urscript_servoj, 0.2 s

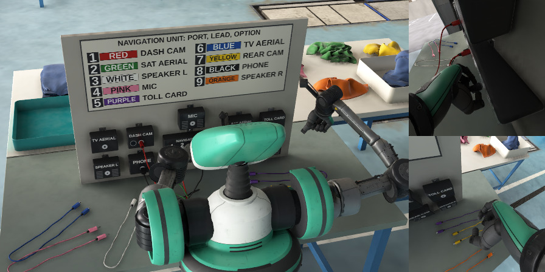R joints 122 91 -86 117 -97 91 -97, 459 -388 263, 11 40 -91, 62 -74 -26, 12, tips 17 28 106, 18 66 107, 6 43 75, -10 40 66, -21 39 60. L joints 96 -15 -100 46 -123 107 -23, 607 -39 80, 40 4 -91, 3 -100 -3, 12, tips 18 -29 106, 17 -65 109, 7 -45 63, -11 -44 55, -23 -42 51. Torso joints 205. Base. Camera -889 367 1272, 79 -23 -57, -25 -97 3
servoj([2.1230, 1.5831, -1.5064, 2.0347, -1.6976, 1.5890, -1.6909]) # right
rq_move(224) # right
set_thumb([0.017, 0.028, 0.106]) # right
set_index([0.018, 0.066, 0.107]) # right
set_middle([0.006, 0.043, 0.075]) # right
set_ring([-0.010, 0.040, 0.066]) # right
set_little([-0.021, 0.039, 0.060]) # right
servoj([1.6842, -0.2569, -1.7432, 0.8056, -2.1471, 1.8621, -0.3934]) # left
rq_move(224) # left
set_thumb([0.018, -0.029, 0.106]) # left
set_index([0.017, -0.065, 0.109]) # left
set_middle([0.007, -0.045, 0.063]) # left
set_ring([-0.011, -0.044, 0.055]) # left
set_little([-0.023, -0.042, 0.051]) # left
set_torso([0.205])
set_base([0.000, 0.000, 0.0000])

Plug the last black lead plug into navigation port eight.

rq_move(223) # right
set_thumb([0.017, 0.027, 0.106]) # right
set_index([0.017, 0.066, 0.107]) # right
set_ring([-0.010, 0.041, 0.065]) # right
rq_move(222) # left
set_thumb([0.018, -0.029, 0.107]) # left
set_index([0.017, -0.066, 0.109]) # left
set_middle([0.007, -0.044, 0.068]) # left
set_ring([-0.011, -0.042, 0.059]) # left
set_little([-0.022, -0.040, 0.053]) # left
set_base([0.000, 0.000, 0.0001])
